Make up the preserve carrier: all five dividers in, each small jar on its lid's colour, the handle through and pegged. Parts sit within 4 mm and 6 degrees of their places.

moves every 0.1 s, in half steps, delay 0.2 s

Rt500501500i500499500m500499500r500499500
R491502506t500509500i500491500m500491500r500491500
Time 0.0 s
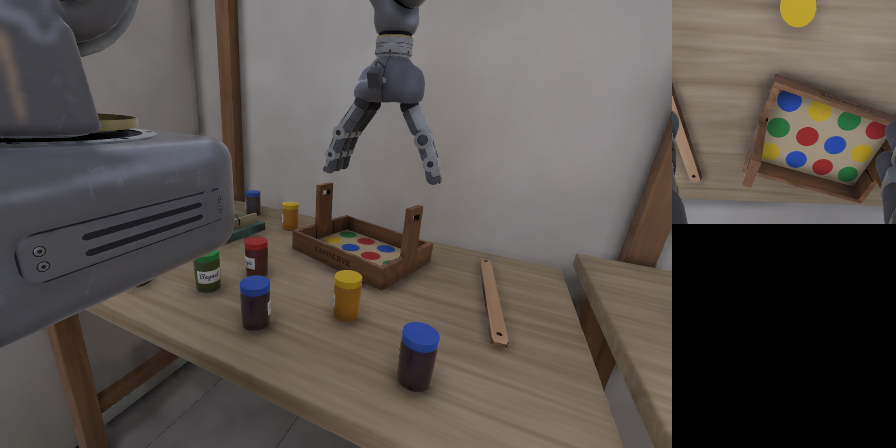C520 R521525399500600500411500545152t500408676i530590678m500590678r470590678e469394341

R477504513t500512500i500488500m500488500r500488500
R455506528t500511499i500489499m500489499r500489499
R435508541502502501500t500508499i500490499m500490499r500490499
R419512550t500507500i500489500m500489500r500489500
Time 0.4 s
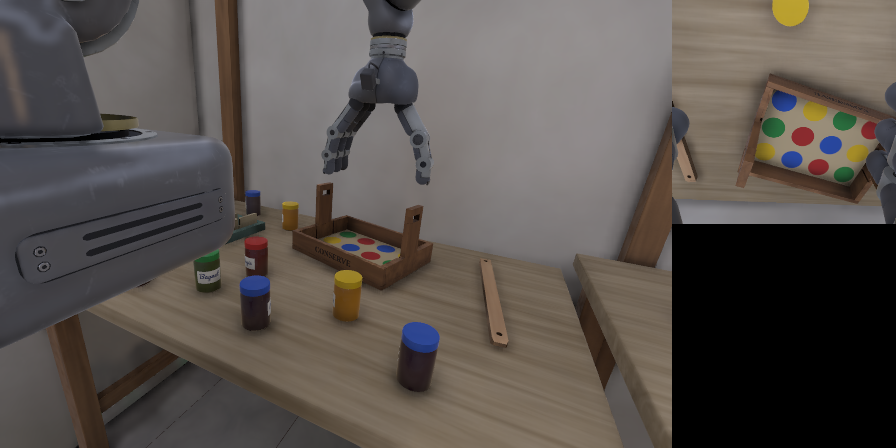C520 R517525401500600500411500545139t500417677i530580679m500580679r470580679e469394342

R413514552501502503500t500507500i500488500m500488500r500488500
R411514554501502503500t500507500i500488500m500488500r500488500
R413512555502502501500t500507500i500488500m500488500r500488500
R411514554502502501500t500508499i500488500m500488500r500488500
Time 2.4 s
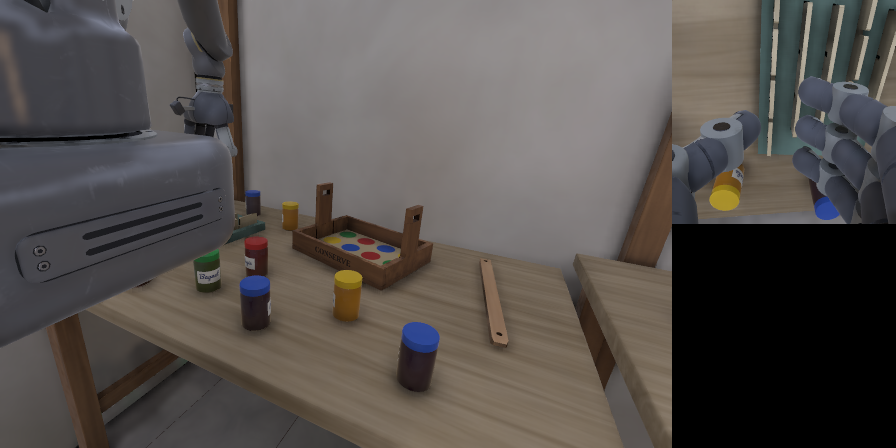C520 R423540460495600503415494552025t500470676i530519678m500519678r470519678e436416377

R419520550502504501500t500503500i500499500m500499500r500499500
R436522542t500508498i500497499m500497499r500497499
R458520527503500502500t500512496i500495498m500495498r500495498
R480512513t500499500i500501500m500501500r500501500
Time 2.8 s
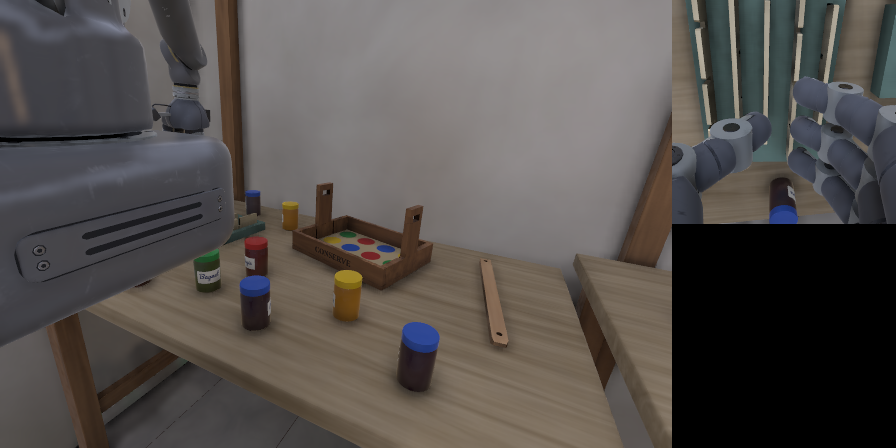C520 R404545471494600503416493554013t500478674i530515677m500515677r470515677e427428384

Rt500502500i500499500m500499500r500499500
R500500500t500495503i500505502m500505502r500505502
hold
hold
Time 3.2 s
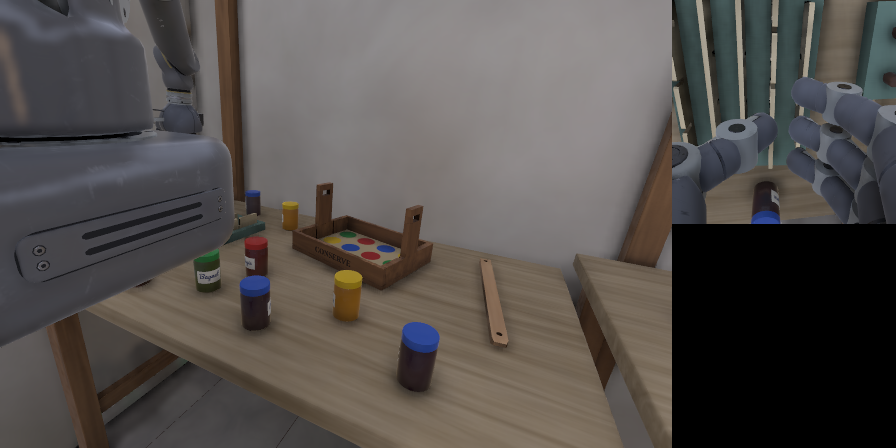C520 R397548475493600504416492554008t500483674i530514677m500514677r470514677e424434387

R500504500t500499501
R500516500e498516499
R500532500e498532499
R501544498e500542500
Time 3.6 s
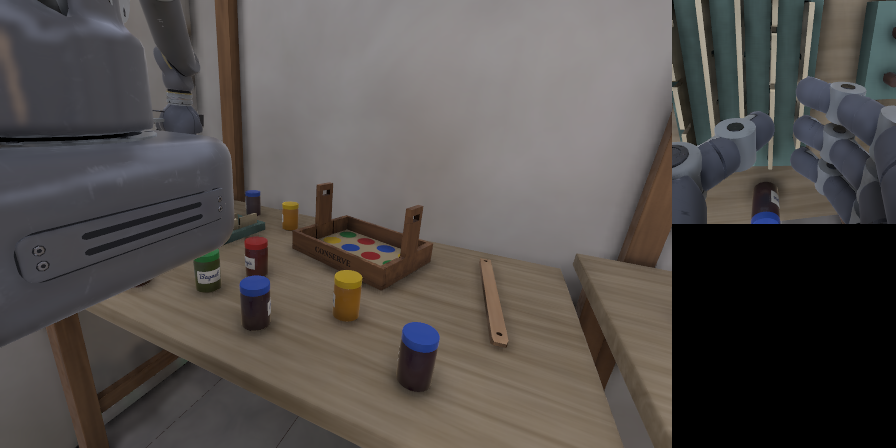C520 R397548475493600505416492554013t500480675i530517678m500517678r470517678e424434387

R501548498e499546502
R503546499e499546502
R500542500e500542500
R500542500e502542501
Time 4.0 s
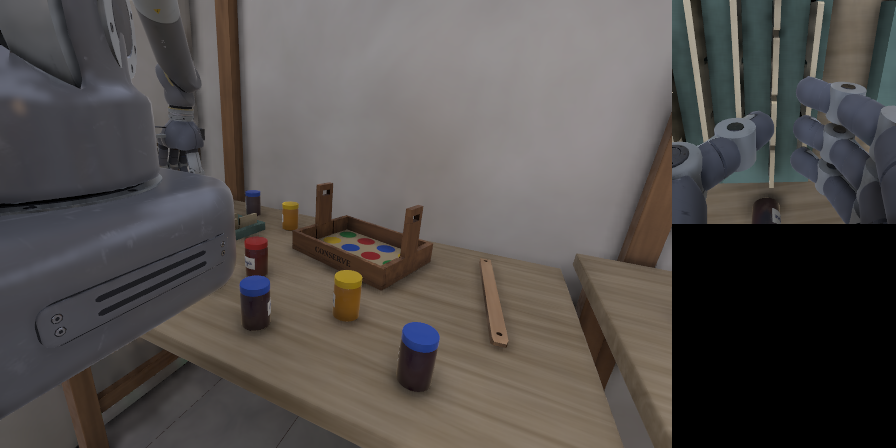C520 R398559475493600504416492554014t500480676i530517678m500517678r470517678e424442387

R500542500e500542500
R500538500e500540500
R500530500e501536498
R500516500e499524497
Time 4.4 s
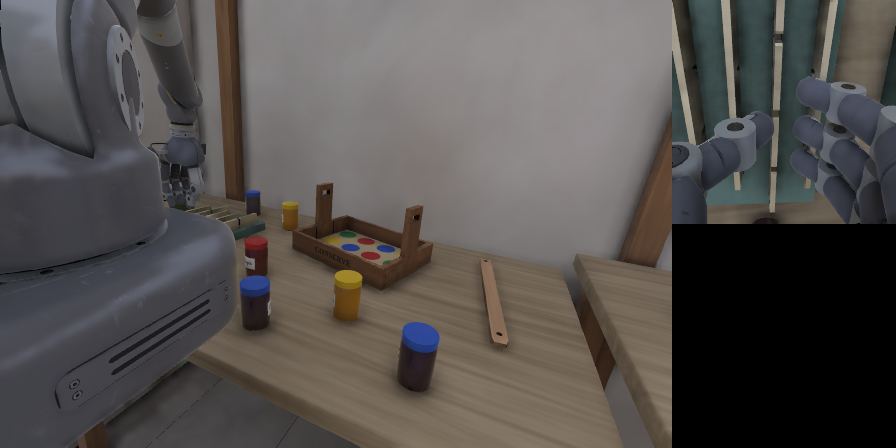C520 R398567475493600505416492554014t500480676i530517678m500517678r470517678e424452387

hold
R500498500
hold
hold
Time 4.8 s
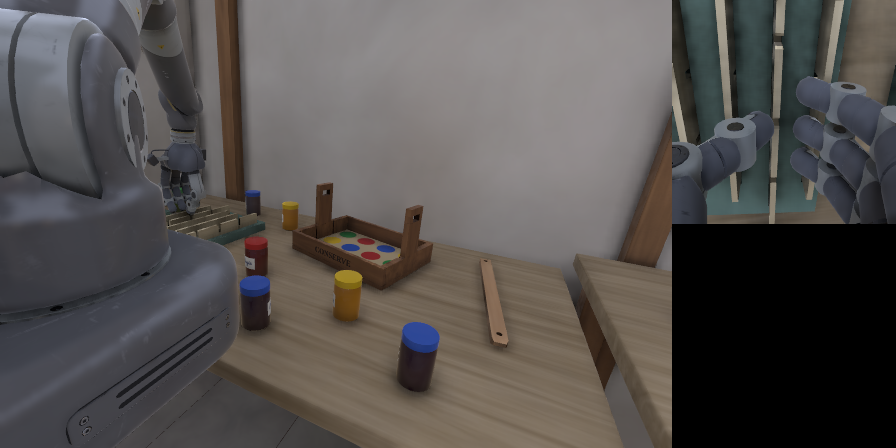C520 R397571475493600505416492554014t500480676i530517678m500517678r470517678e424457387

R501502498
R501504491
R501508484
R499516487
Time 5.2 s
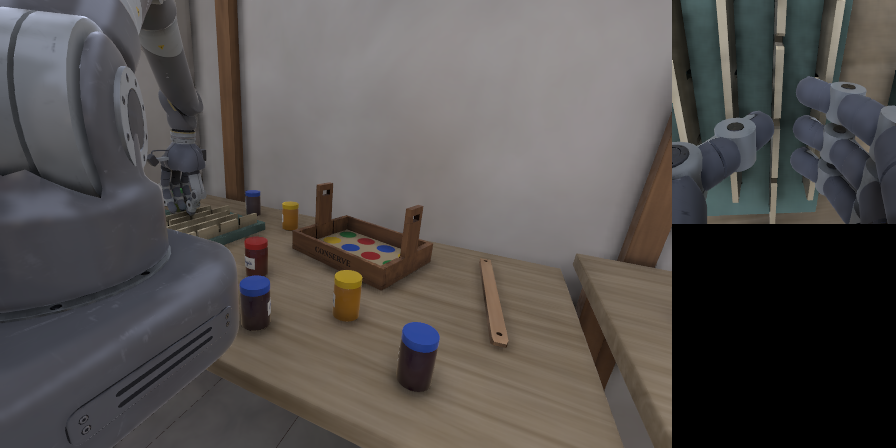C520 R398571475493600505416492554014t500480676i530517678m500517678r470517678e424457387

R499526494
R500526500
R502518501
R500508500
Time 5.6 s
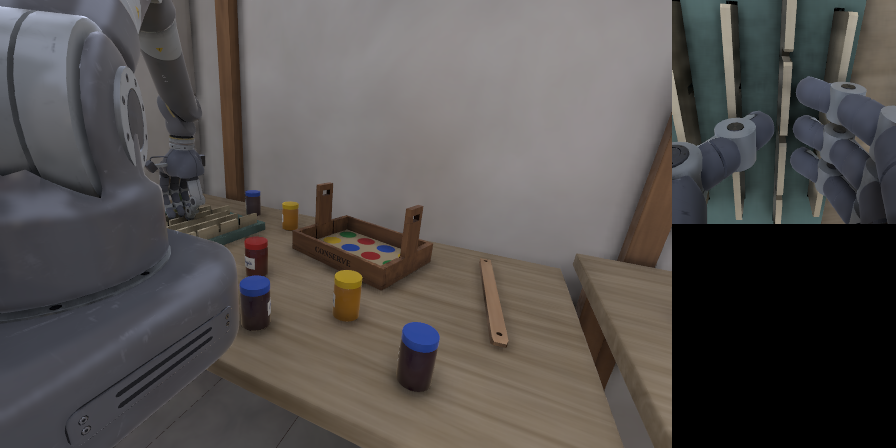C520 R397576473493600504416492554014t500480676i530517678m500517678r470517678e423457387

hold
R500500500
hold
hold
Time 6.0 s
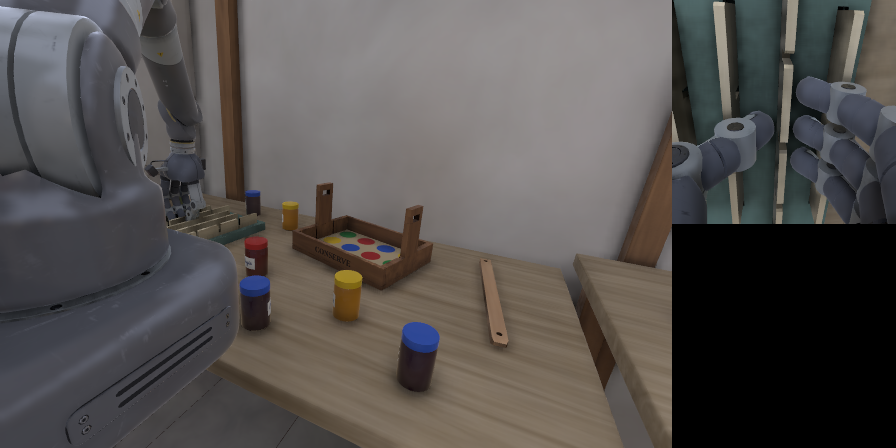C520 R397577473493600505416492554014t500480676i530517678m500517678r470517678e423458388

hold
R500502500t500505500i500495500m500495500r500495500
hold
Rt500505500i500495500m500495500r500495500
R502500501t500505500i500495500m500495500r500495500
Rt500505500i500495500m500495500r500495500
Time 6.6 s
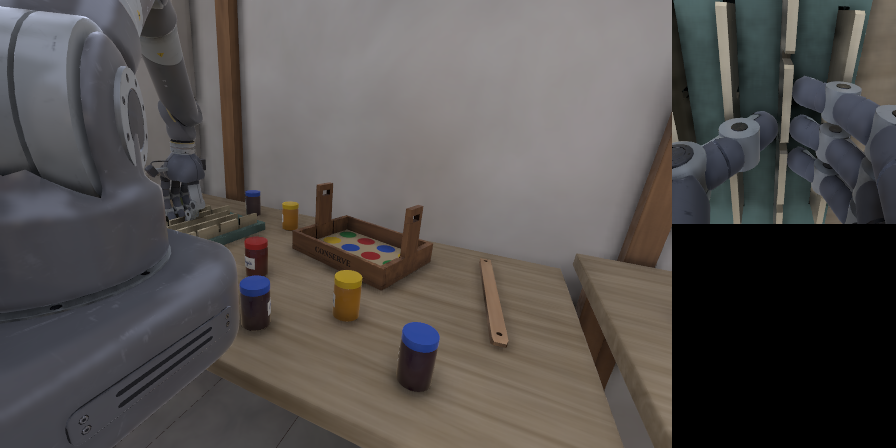C520 R397578473493600505416492554006t500484676i530514678m500514678r470514678e423458388

Rt500499500i500498500m500498500r500498500
Rt500509496i500496498m500496498r500496498
R501498498499502502500t500518491i500492496m500492496r500492496
R501484498t500525487i500488494m500488494r500488494
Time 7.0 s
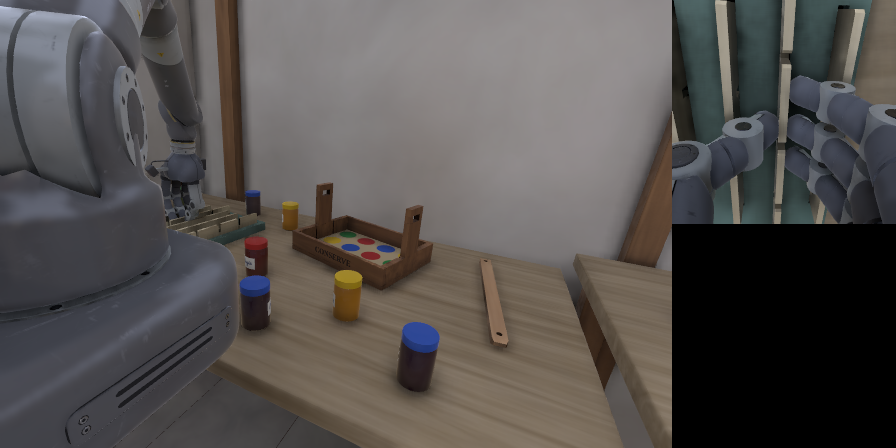C520 R397577473493600505416492554003t500485677i530511679m500511679r470511679e423458388

R503462499500504500500
R509438497502516501500i500488495m500488495r500487495
R523424494504530505500
R545428487504536505500
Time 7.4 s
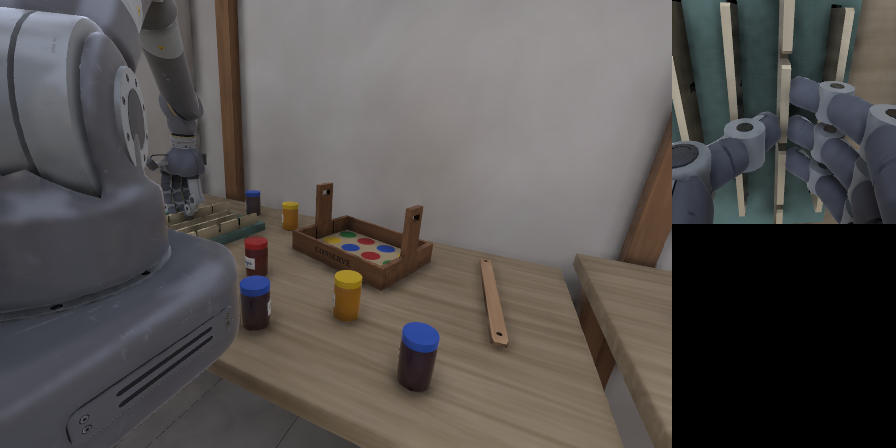C520 R398572473493600505418491557000t500487675i530510677m500510678r470511678e424456387

R563440482504536505500
R574456479504536505500
R580468476504536505500
R586480475505536503500
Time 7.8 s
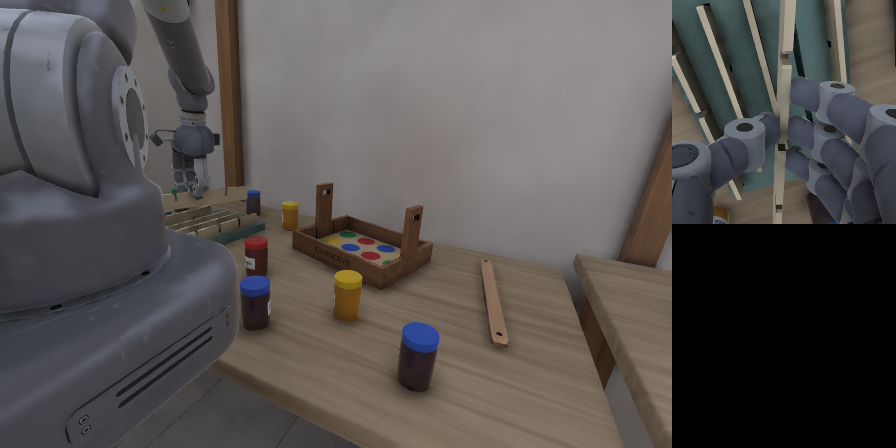C520 R409557470490599511437485576000t500487675i530510678m500510678r470510678e429443378

R587490474505536503500
R587496474505536503500
R589500475506536502500e516476472
R586504475506536502500e511480476
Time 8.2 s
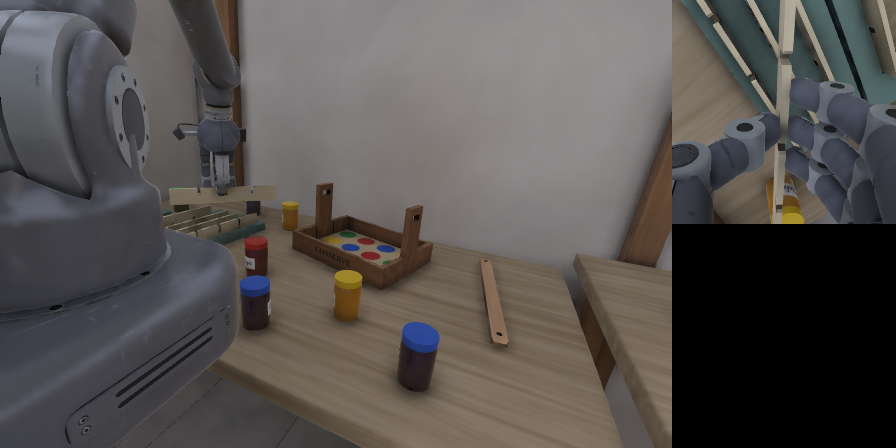C520 R428554465491598518461480590000t500487675i530510678m500510678r470510678e435433370

R584506474506536502500
R587508474506536499500
R589510475506536499500
R586510475507536500500
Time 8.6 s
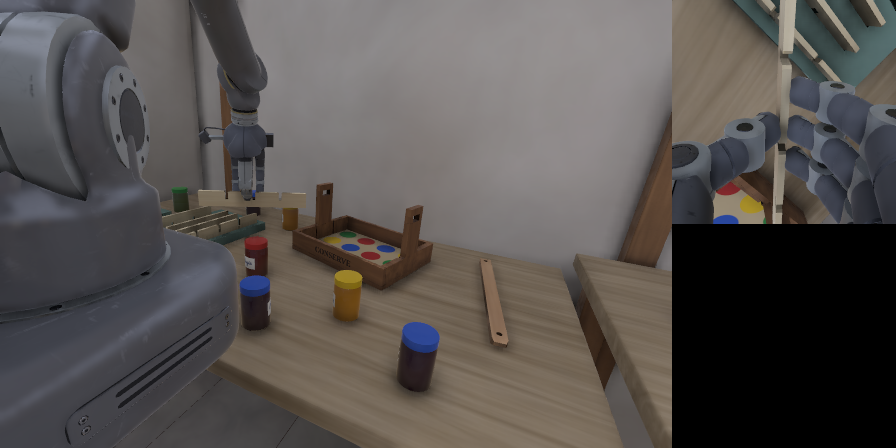C520 R447555459496597525488475596000t500487675i530510678m500510678r470510678e439428365

R586510475508536498500
R586510475507536497500
R584510474507536497500
R586512475507536497500
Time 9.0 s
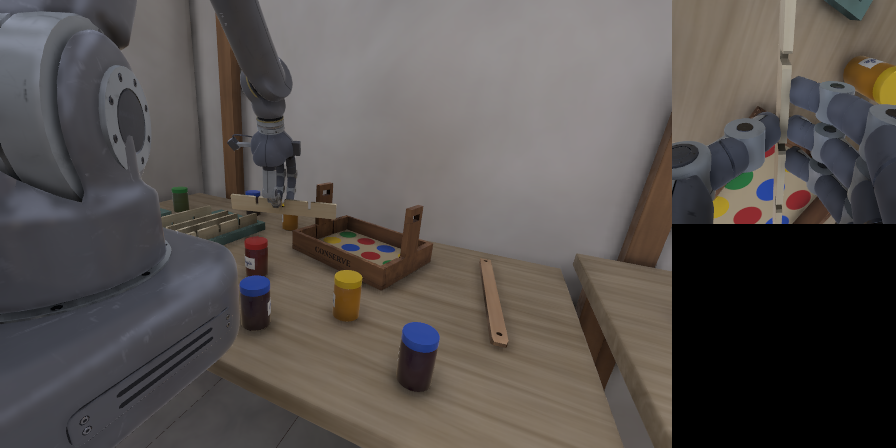C520 R467557454504595530515470594000t500487675i530510678m500510678r470510678e443426362

R585512477507536497500
R583512476507536497500
R584514474506536494500
R584516474506536494500
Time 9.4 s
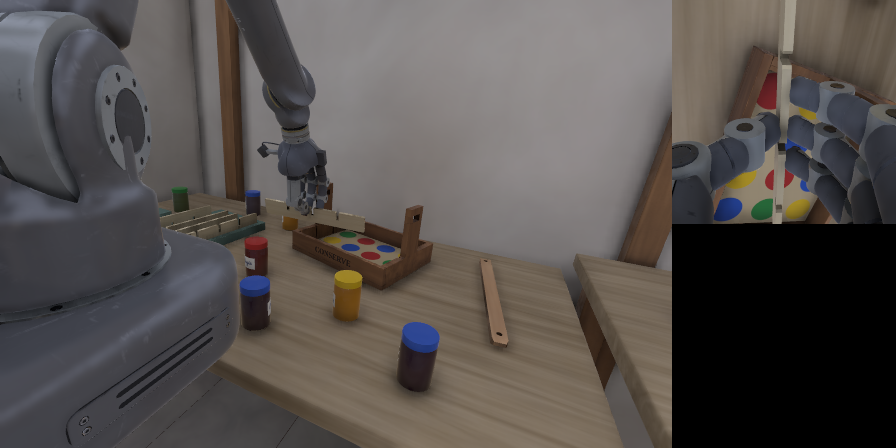C520 R486559448514594533540465585000t500487675i530510678m500510678r470510678e445426362

R578518480505534496500
R562518483505526496500
R538518489503518495500
R518510495502510497500
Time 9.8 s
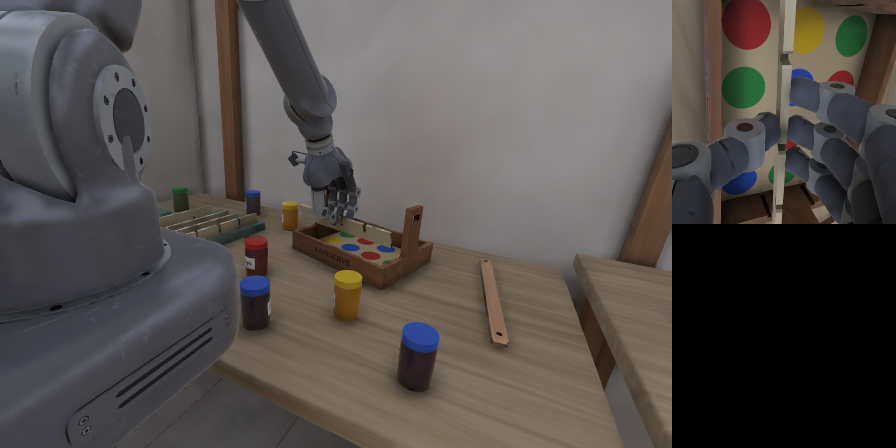C520 R504563443525592531559460570000t500487675i530510678m500510678r470510678e447428365

hold
hold
hold
R500502500
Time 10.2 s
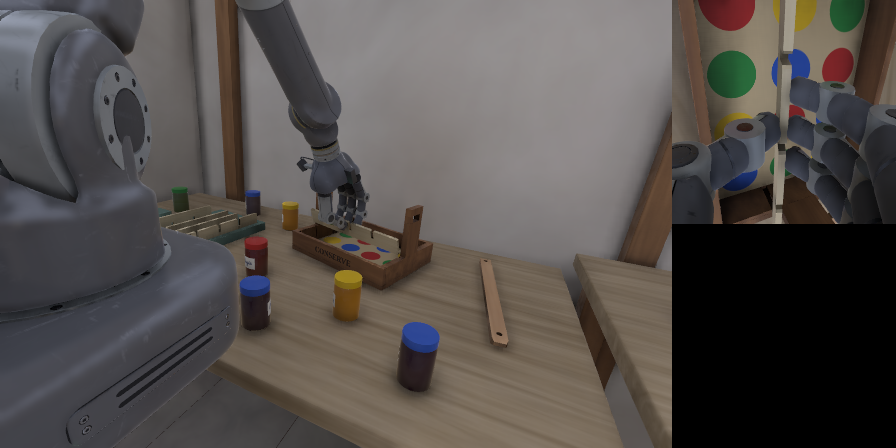C520 R508565442528591531563458565000t500487675i530510678m500510678r470510678e447430367

R503506502
R504508505
R503508507
R501508503501502498500
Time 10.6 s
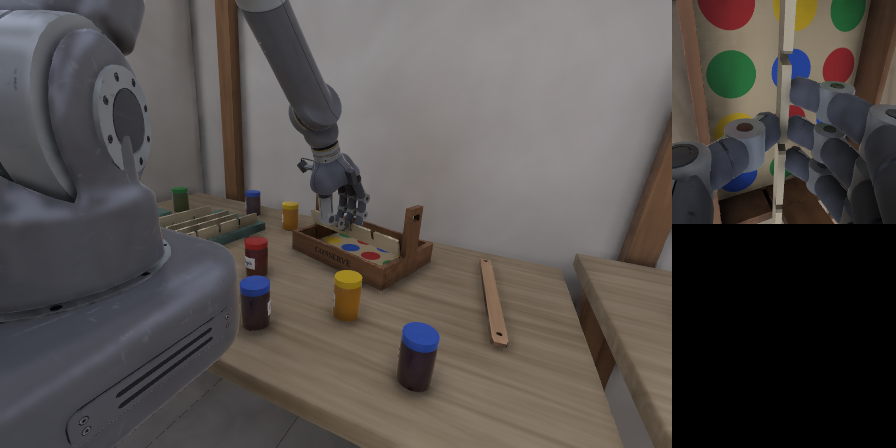C520 R508566442528591531563458565000t500487675i530510678m500510678r470510678e447431368

R501508498
hold
R502502497
R502502497r500487494
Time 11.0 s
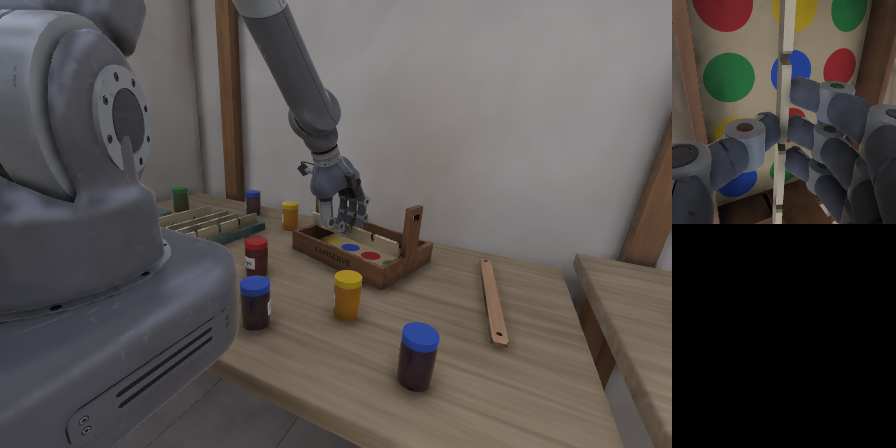C520 R508568443529590531563457565000t500487675i530510678m500510678r470510678e447432370

R500502500498500499500
R500502500494500501500
R498500499492500504500e494508508
R502500501488500511500
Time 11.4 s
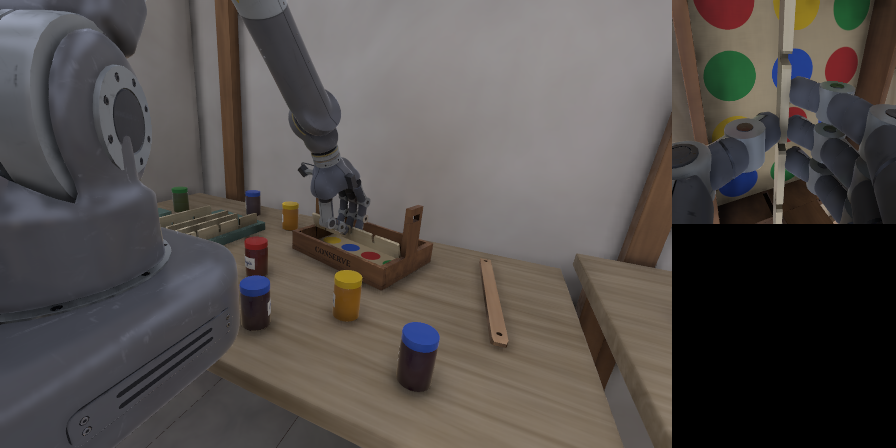C520 R508568443529591530563458565000t500487675i530510678m500510678r470510678e447432370

R504502505485500516500
R506502509482500517500
R509502508482500517500
R507504507485500516500
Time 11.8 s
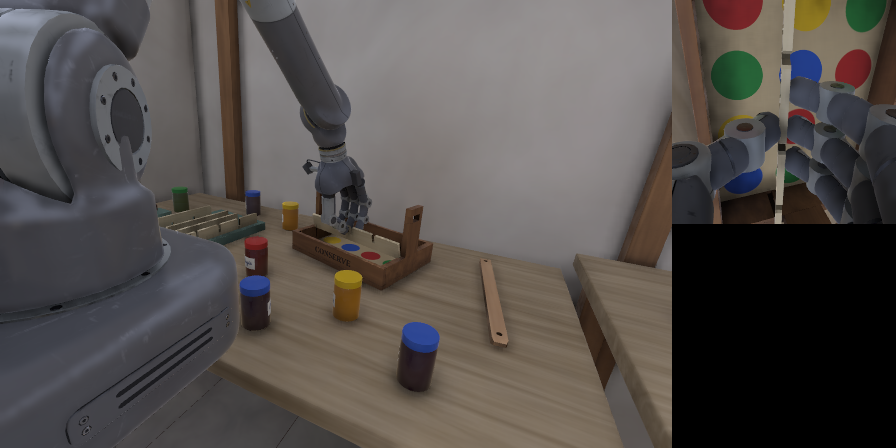C520 R509568443522595523565468568000t500487675i530510678m500510678r470510678e448434372

R507506507486500514500
R507508507487500513500
R506510506492500509500
R503510502494500506500e507518514
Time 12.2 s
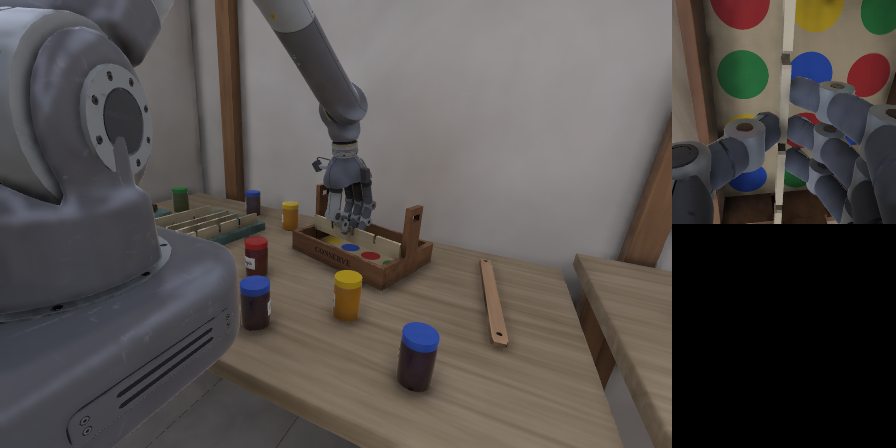C520 R510570445510599510568486572000t500487675i530510678m500510678r470510678e453440377

R502510501e501512510
R500510500e501508506
R500510500e501504503
R501510498e502504504
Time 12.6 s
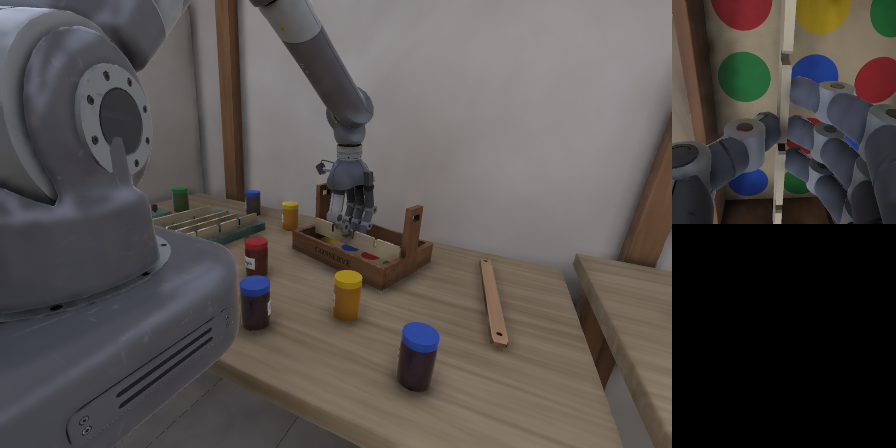C520 R511572446507600506569491572000t500487675i530510678m500510678r470510678e455444381

R500512500e502504504
R500512500e502506504
R500510500e501506503
R501510498e501504503
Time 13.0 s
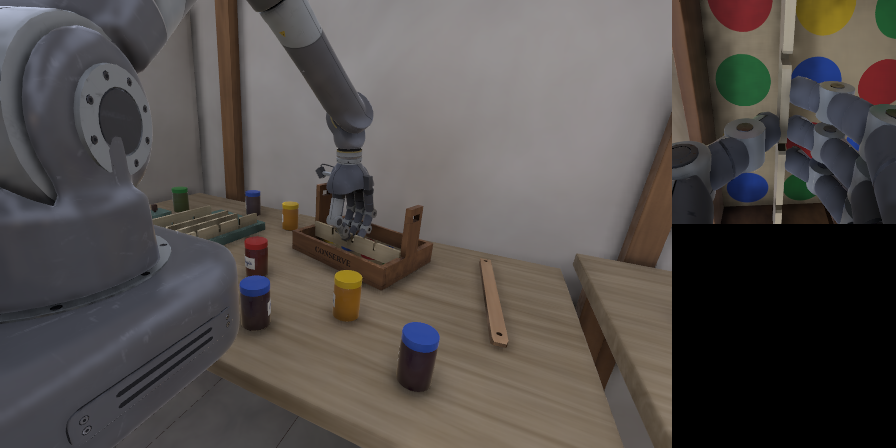C520 R511575446507600506569491572000t500487675i530510678m500510678r470510678e456445382

R501510498e502504504
R498510499e502504504
R498510499e501504503
Re501504503
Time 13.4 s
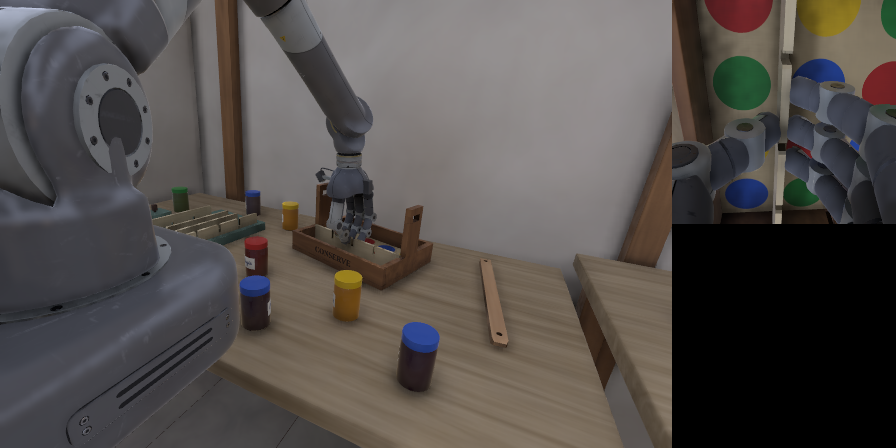C520 R511577446507600506569491572000t500487675i530510678m500510678r470510678e456446383

R498504499
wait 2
R500500500t500511495i500494498m500494498r500493497
Rt500499500i500499500m500499500r500499500
Rt500499500i500501500m500501500r500501500
R498498499t500498500i500503500m500503500r500503500
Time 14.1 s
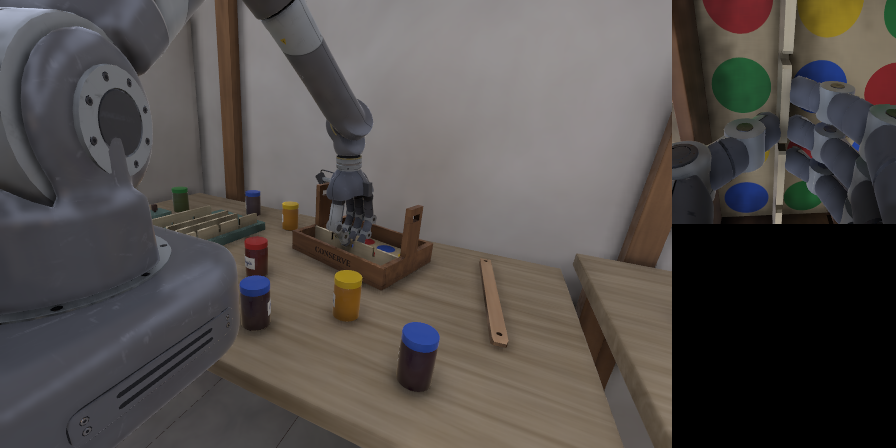C520 R511578446507600506569491572001t500486675i530511678m500511678r470511678e456447383

R498484499t500497500i500504500m500504500r500504500
R500466500500502500500t500496500i500504500m500504500r500504500
R501452498500514500500t500498500i500504500m500504500r500504500
R502448497500526500500t500498500
R499448497500532500500
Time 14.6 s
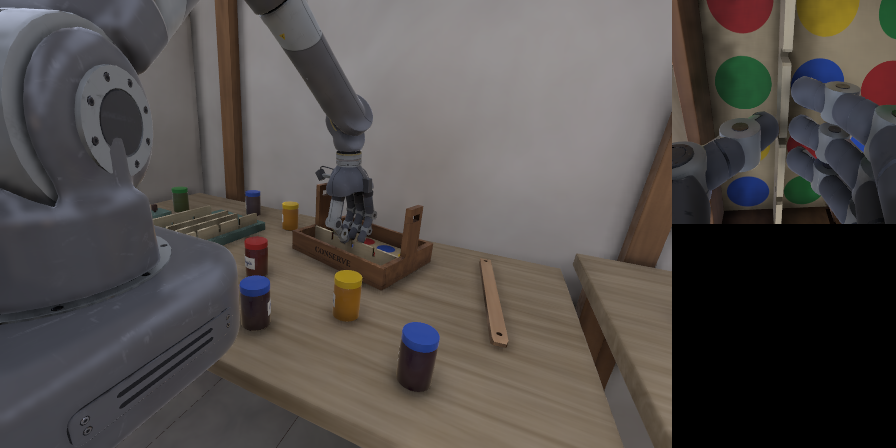C520 R511574446507600506569491572008t500483675i530514678m500515678r470515678e456445382

R501448496500536500500
R499448494500538500500t500499500
R499448494500538500500
R501450496499538502500
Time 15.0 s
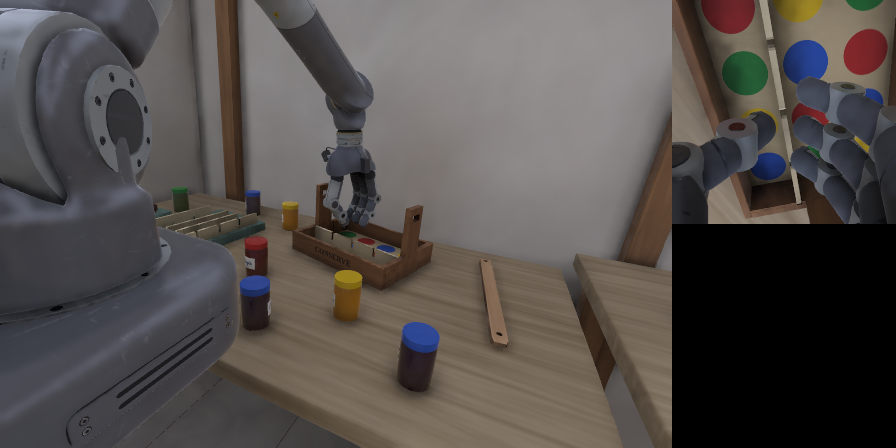C520 R511563445508600505584491554012t500481676i530517678m500517678r470517678e451441378

R501450496497538501500
R501448496498536499500
R499448494500536500500
R500448493500538500500e479496496
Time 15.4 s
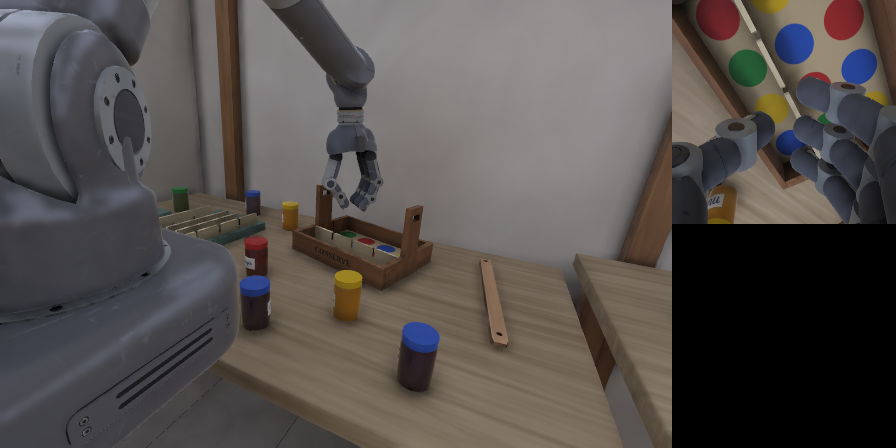C520 R511551443508600502596491526013t500481676i530517678m500517678r470517678e446438376

R502452494499536502500
R499458497499532502500
R501466496498526499500
R501482498498516499500
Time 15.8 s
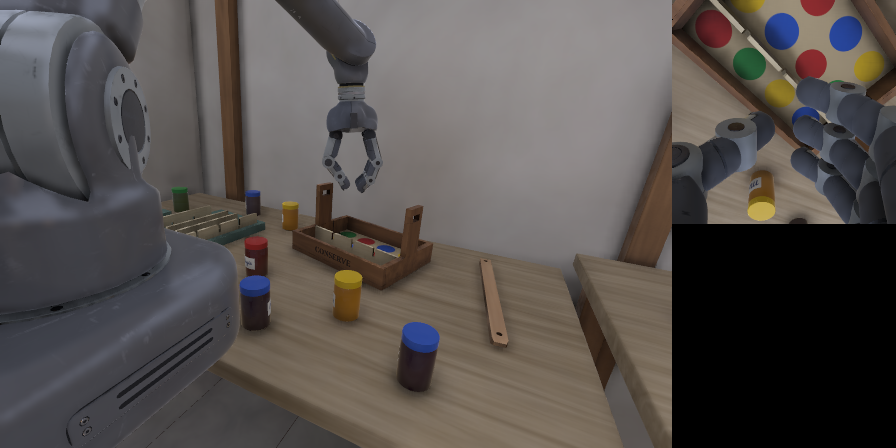C520 R511541442509600500600491502013t500481676i530517678m500517678r470517678e442436374

R500496500
hold
hold
B500500501
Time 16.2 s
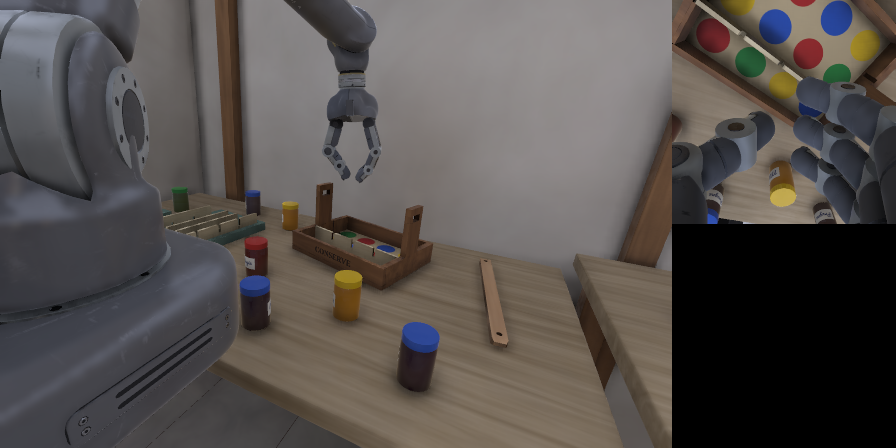C520 R511535442509600498598491485013t500481676i530517678m500517678r470517678e441436374

B497500510
B493500526
R496498499 B489500543
R493498500 B486499555
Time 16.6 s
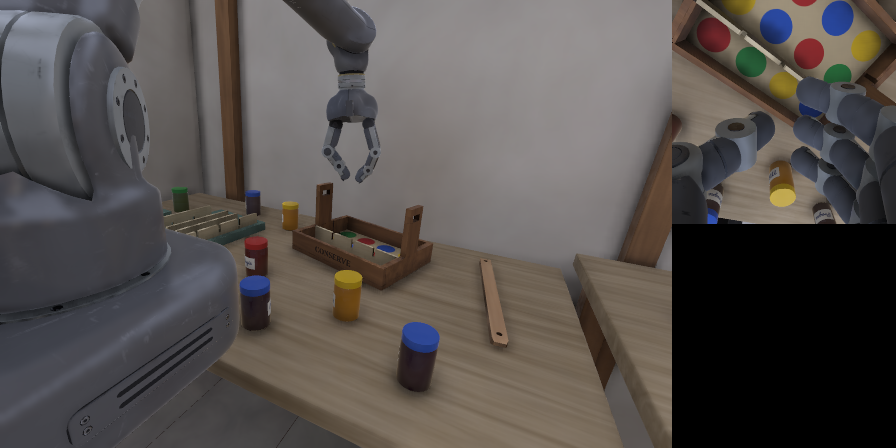C520 R510535442508600498599491486013t500481676i530517678m500517678r470517678e440436374

B484499562
R498498499 B483499562
B485499557
B488499547
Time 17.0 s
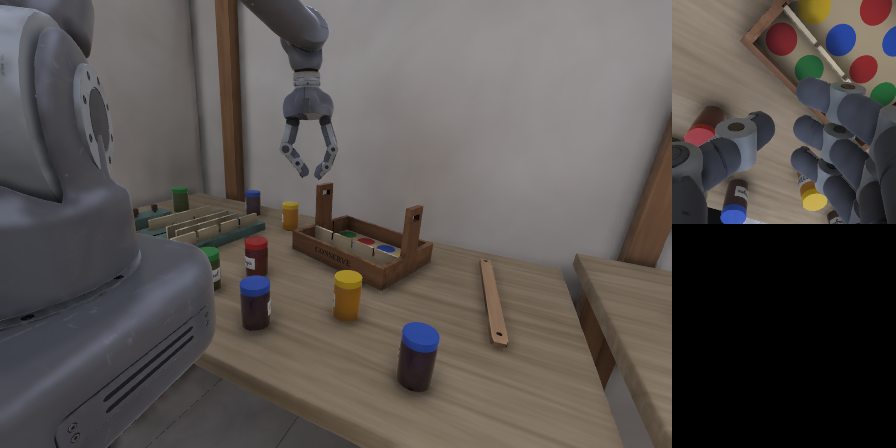C520 R482535446509600500600491502013t500481676i530517678m500517678r470517678e425436367

B492500531
R504502501 B497500514
B506500512
B520500525
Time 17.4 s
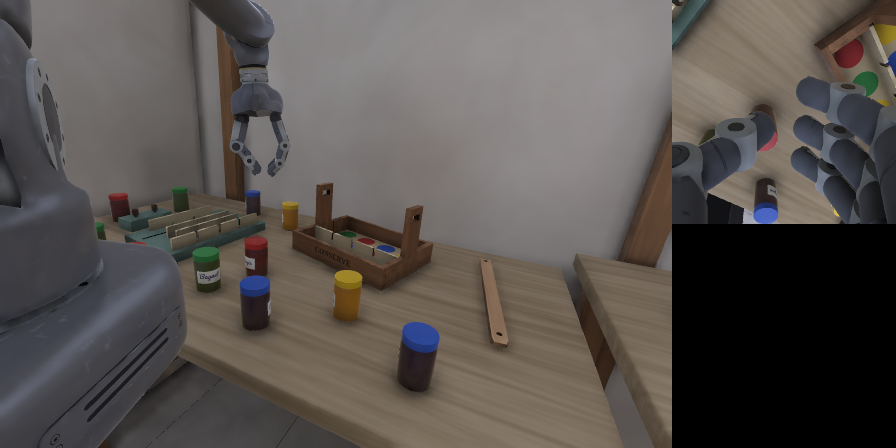C520 R457535445509600501598491517013t500481676i530517678m500517678r470517678e412436359

B533501543
B539502553
B539502553
R499498497 B533501543
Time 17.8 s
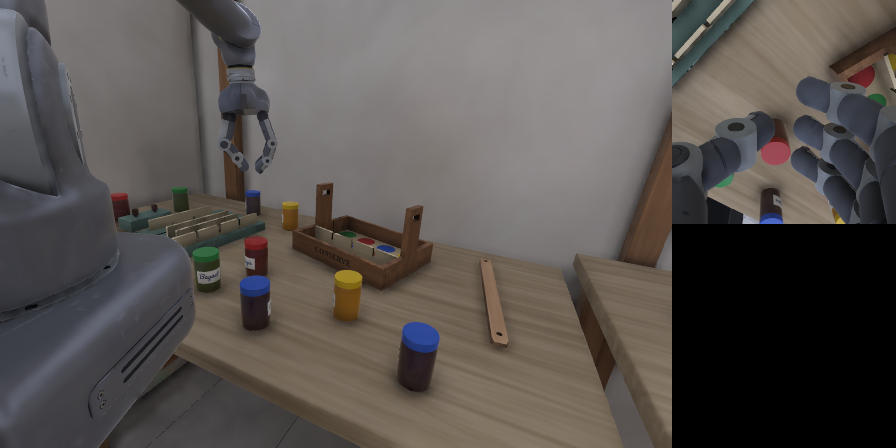C520 R446535453508600502597491524013t500481676i530517678m500517678r470517678e407436364

R501498498 B521501527
hold
R505496496
hold
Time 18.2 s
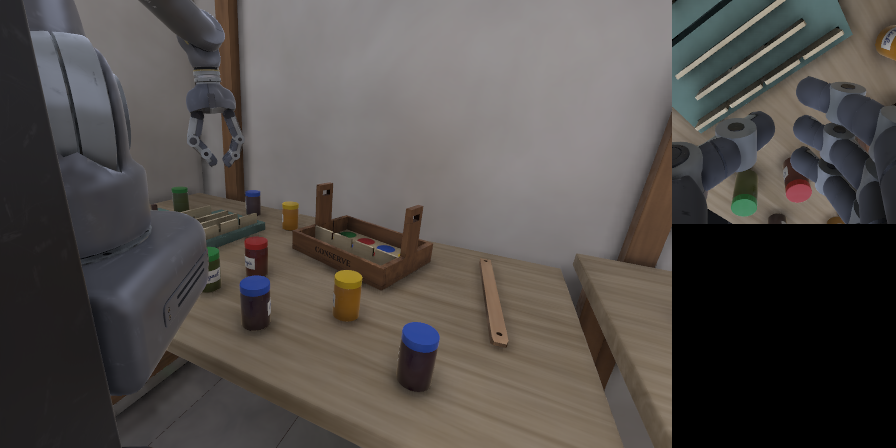C520 R426535467509600502593491536013t500481676i530517678m500517678r470517678e398436374

hold
hold
hold
R502512497500510500500
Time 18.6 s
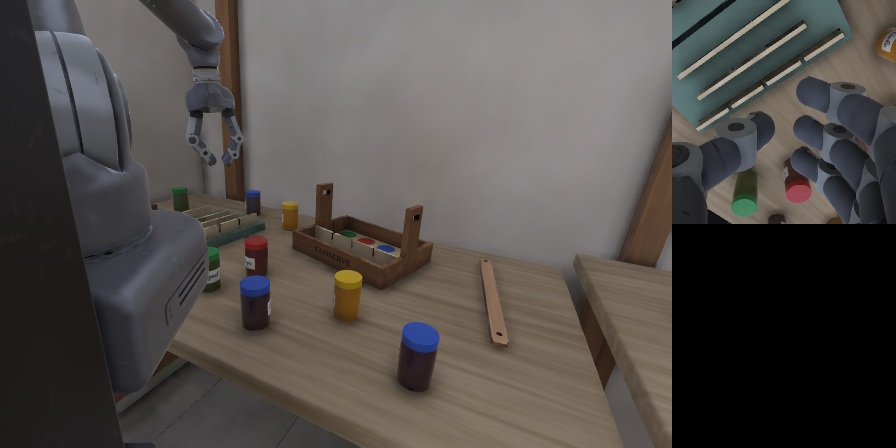C520 R425535467508600503593491537013t500481676i530517678m500517678r470517678e398436374

R502528497500520500500
R502538497500528500500
R501540496500532500500
R502544494500532500500
